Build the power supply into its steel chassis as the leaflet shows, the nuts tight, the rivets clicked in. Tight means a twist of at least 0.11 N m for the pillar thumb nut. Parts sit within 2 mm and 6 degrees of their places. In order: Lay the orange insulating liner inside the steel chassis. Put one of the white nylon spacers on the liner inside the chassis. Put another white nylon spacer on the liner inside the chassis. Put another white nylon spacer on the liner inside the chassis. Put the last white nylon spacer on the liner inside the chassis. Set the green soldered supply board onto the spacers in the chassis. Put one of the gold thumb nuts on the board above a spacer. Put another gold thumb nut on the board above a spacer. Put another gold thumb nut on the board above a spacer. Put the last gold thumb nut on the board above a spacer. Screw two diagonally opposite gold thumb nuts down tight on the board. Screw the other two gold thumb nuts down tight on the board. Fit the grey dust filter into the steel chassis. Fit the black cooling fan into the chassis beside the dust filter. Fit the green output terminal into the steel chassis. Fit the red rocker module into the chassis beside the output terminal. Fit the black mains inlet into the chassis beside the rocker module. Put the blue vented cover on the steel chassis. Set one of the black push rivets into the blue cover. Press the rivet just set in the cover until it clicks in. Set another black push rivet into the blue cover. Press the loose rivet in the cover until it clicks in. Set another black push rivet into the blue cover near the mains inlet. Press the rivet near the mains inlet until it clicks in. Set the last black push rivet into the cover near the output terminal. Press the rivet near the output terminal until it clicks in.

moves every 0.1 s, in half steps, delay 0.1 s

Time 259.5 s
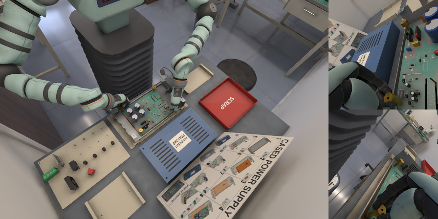C561 R468667347499600501578500562006t501529603i518542604m502555607e383613345 L528669349500600500508500600012t513475605i518448606m504451605e563609437

R502492500498416500500t505494501i500511501m501504499e561494461 L500498502500550500500m500505500
R500496500500398500500t508494502i500511501m501501499e578494460 L502498500502560500500t500495499i500504499m500501499
R500496500500394500500t508496502m501499499 L502496502500564500500t501484495i500511497m500504498e502472477
R498496502500392502500t506498501m501498499 L500494502500564500500t502474489i499517493m500506495
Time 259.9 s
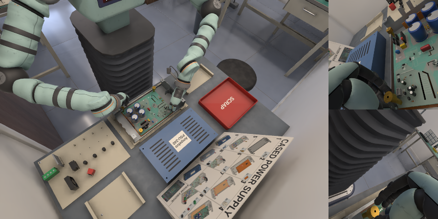C561 R469666346500600500537500593017t505525604i518551605m503558606e393612339 L528669349500600501538499592011t513475605i518448605m504455605e565603434

R499498504498392502500t504499500 L498496502500564500500t503473488i499519492m500507496
R498506502498392500500m500499499 L496496503498566500500i499520491m501506497
R500516500500398500500 L496494503498566500500
R500512500500436502500t501500500m500499500 L496496503500566500500i499521491
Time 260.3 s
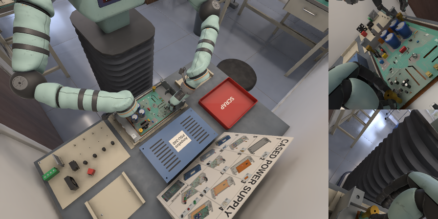C561 R469667346501600500458501591020t512523604i518555605m503556605e411609333 L528669349500600500577500563003t515470604i517448605m504461601e561603429

L495496503500566500500t499475488
R496496503498496500500 L493496504500566500500
L495496505502566498500t495476488i499523489m499499500
L495496503502558498500
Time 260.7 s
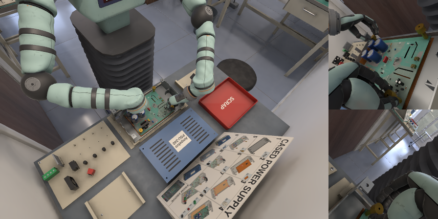C561 R469669346500600500435500576020t512523604i518555605m503555605e417609332 L528669348499600500598501519001t519470604i520448606m504464600e551603419

L495498503500546498500t494476488m500496502
L495496507500526498500
hold
hold
